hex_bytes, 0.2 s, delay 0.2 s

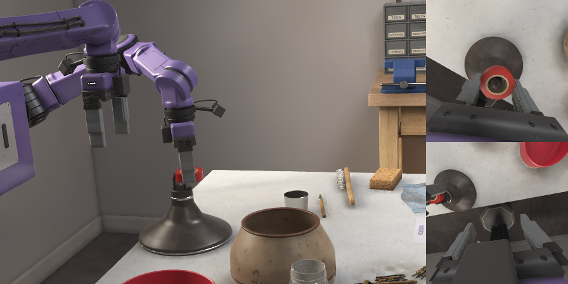R -219 270 1212, 0 100 0, -30 0 -95, 94. L -88 412 1389, 3 100 0, 11 0 -99, 60. Camera 1328, -2 24 97, 100 7 0

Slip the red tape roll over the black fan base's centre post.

8008018008008008000007FF802839800800800801
